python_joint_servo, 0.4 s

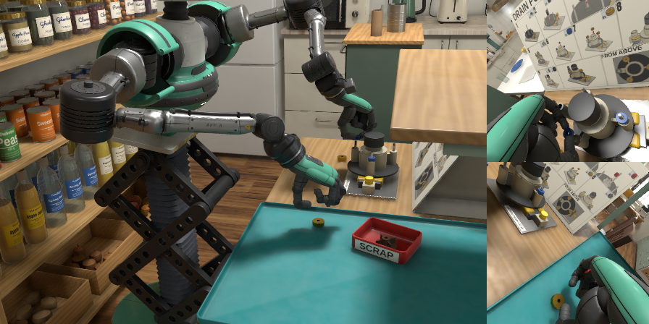R joints 85 81 -91 116 71 -43 17, 490 -284 44, 1 -1 -100, 91 41 0, 16, tips 17 25 106, 17 69 108, 6 44 74, -10 40 66, -21 39 60. L joints 114 10 -113 92 75 -90 124, 523 8 95, 0 -1 -100, -73 -68 0, 4, tips 18 -33 106, 18 -59 108, 6 -45 63, -10 -43 56, -22 -42 51. Torso joints 242. Base. Camera 685 -1207 558, -33 86 -39, 94 34 -5
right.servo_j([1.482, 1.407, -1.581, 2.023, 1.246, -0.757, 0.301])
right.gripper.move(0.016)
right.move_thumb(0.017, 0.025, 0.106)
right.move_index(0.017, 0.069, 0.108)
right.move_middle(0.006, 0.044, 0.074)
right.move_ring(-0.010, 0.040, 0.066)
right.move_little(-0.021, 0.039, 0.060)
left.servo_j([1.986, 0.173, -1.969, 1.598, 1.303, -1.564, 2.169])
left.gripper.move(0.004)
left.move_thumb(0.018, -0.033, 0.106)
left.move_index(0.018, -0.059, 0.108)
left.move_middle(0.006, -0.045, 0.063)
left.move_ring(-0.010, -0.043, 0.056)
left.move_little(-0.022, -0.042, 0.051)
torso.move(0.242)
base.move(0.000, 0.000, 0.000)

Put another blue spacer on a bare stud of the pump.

right.servo_j([1.483, 1.407, -1.580, 2.022, 1.248, -0.759, 0.300])
right.gripper.move(0.030)
right.move_thumb(0.018, 0.014, 0.120)
right.move_index(0.015, 0.084, 0.123)
right.move_ring(-0.010, 0.040, 0.065)
left.servo_j([1.987, 0.175, -1.970, 1.601, 1.301, -1.563, 2.171])
left.gripper.move(0.000)
left.move_thumb(0.018, -0.038, 0.104)
left.move_index(0.019, -0.052, 0.105)
left.move_little(-0.021, -0.042, 0.051)
